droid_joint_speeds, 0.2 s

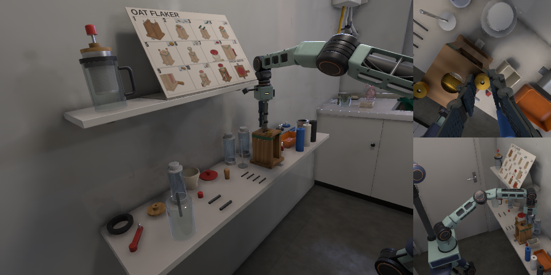R joints -15 62 -56 50 48 86 103, 685 -58 180, 1 2 -100, 80 -61 -1, 23. Torso joints 355. Base. Camera 136 790 480, 71 -62 -33, -68 -73 -11

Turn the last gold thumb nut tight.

[-0.04, 0.04, -0.10, -0.01, 0.05, 0.04, 0.67, 0.87, 0.001, 0.000, 0.000, 0.00]
